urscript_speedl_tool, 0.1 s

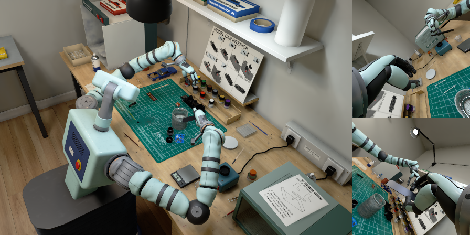R 115 865 996, -14 68 72, -24 -73 64, 9, tips 15 24 90, 15 53 92, 5 38 53. L 103 833 1218, 25 95 -20, -72 32 61, 17, tips 12 -25 104, 20 -54 105, 6 -54 105. Base. Camera 1889, 2 66 75, 100 -3 0

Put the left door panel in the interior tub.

speedl(in_tool([0.057, 0.107, 0.056, -0.10, 0.10, -0.47]), a=5) # right
rq_move(255) # right
set_thumb([0.000, 0.000, 0.000]) # right
set_index([0.000, 0.000, 0.000]) # right
set_middle([0.000, 0.000, 0.000]) # right
speedl(in_tool([0.118, -0.097, -0.031, 0.28, -0.01, 0.69]), a=5) # left
rq_move(203) # left
set_thumb([0.000, 0.000, 0.000]) # left
set_index([0.000, 0.000, 0.000]) # left
set_middle([0.000, 0.000, 0.000]) # left
set_base([0.000, 0.000, 0.00])
